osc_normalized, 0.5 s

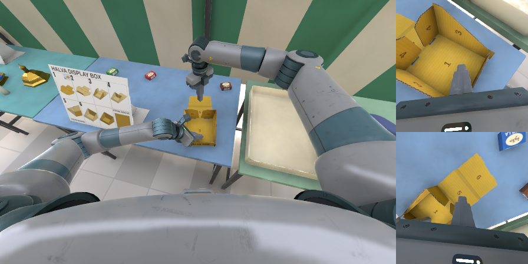R 651 -17 112, 2 -2 -100, 66 -75 3, 0. L 460 -15 19, 28 -57 -77, -81 -58 13, 0. Base. Head -1 59. Camera 121 0 646, 51 -1 -86, -1 -100 0

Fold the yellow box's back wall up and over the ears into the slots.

[0.322, -0.035, -0.167, -0.027, -0.055, 0.556, 1.00, 0.000, 0.000, 0.000, 0.000, 0.000, 0.000, 1.00, 0.000, 0.000, 0.000, 0.000, 0.000]
